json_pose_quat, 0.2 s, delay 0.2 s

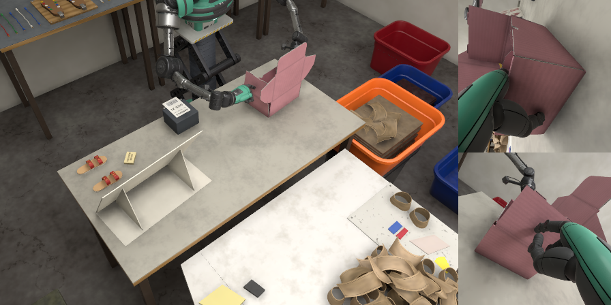R 497 -200 110, 2 48 -88, 3 88 48, 0, tips 33 78 94, 29 114 120, 5 40 64, -9 38 59, -22 37 55. L 501 97 40, 54 -21 -82, 12 98 -18, 8, tips 16 -39 124, 21 -66 124, 5 -58 127, -12 -61 121, -27 -65 109. Base. Camera 1417 -1198 1341, -47 45 -76, 69 72 1
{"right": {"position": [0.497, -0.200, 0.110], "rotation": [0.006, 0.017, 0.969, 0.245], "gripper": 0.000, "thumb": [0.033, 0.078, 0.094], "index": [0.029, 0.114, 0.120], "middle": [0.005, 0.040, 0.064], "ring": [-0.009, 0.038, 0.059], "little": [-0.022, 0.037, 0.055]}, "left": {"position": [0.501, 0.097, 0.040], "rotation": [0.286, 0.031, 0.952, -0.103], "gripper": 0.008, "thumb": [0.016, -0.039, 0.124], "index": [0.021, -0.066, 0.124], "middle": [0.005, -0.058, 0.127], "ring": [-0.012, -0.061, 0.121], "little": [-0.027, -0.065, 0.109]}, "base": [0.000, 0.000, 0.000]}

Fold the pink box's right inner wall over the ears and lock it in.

{"right": {"position": [0.499, -0.190, 0.111], "rotation": [0.004, 0.008, 0.972, 0.234], "thumb": [0.032, 0.078, 0.094], "index": [0.029, 0.109, 0.122], "little": [-0.021, 0.037, 0.055]}, "left": {"position": [0.500, 0.096, 0.029], "rotation": [0.297, 0.035, 0.949, -0.101], "gripper": 0.000, "thumb": [0.017, -0.058, 0.116], "index": [0.021, -0.065, 0.124], "middle": [0.005, -0.047, 0.122], "ring": [-0.012, -0.060, 0.121]}}
